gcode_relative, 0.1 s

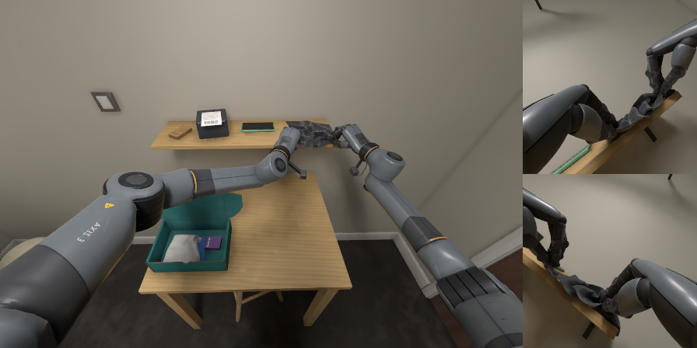R 777 -271 1129, 74 34 -58, 53 24 81, 0, tips 16 39 124, 24 49 124, 6 51 126, -13 48 121. L 764 -132 1126, 75 -32 -59, -54 23 -81, 0, tips 14 -41 124, 24 -50 125, 6 -51 125, -13 -47 121. Base. Head 0 42. Camera 134 0 1529, 74 0 -67, 0 -100 0

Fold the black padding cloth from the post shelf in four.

T1 G91 G1 X-1.6 Y-1.5 Z4.0 A0.0 B0.9 C-0.1 S0.0
T2 G91 G1 X-1.2 Y0.6 Z3.8 A0.1 B1.0 C0.0 S0.0
